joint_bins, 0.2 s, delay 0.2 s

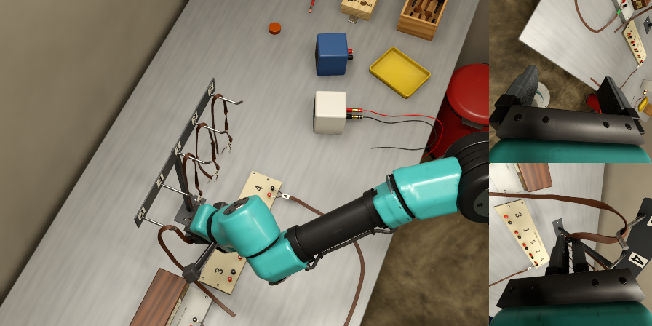R joints 3 30 91 -62 38 152, 752 -427 256, 51 -31 -80, 72 -35 60, 9. L joints -23 24 130 -91 3 -72, 552 -5 188, 42 -42 -81, -10 -90 42, 94. Camera 681 45 1439, -3 -46 -89, -99 12 -3

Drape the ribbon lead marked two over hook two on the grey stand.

134 137 132 119 120 124 0 128 128 128 128 128 128 255
